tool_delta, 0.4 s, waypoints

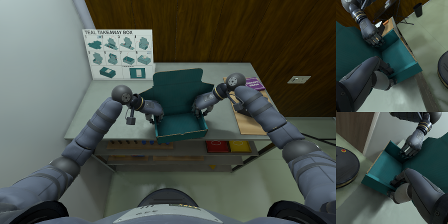R 160 558 382, 0 100 0, -100 0 -9, 5, tips 15 36 124, 21 55 125, 4 56 125, -12 58 122, -28 58 109. L -60 556 345, 0 100 0, -98 0 -22, 4, tips 15 -36 125, 21 -55 125, 4 -57 126, -13 -58 122, -28 -58 110. Base. Head 0 54. Camera 1437, 0 81 59, 100 0 0

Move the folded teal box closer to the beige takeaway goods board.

R511550408500500518495t502520492i499488495m500493497r500497499l501497499 L469549408500500517496t502476490i499511495m501507497r501504498l501502499 B500500500
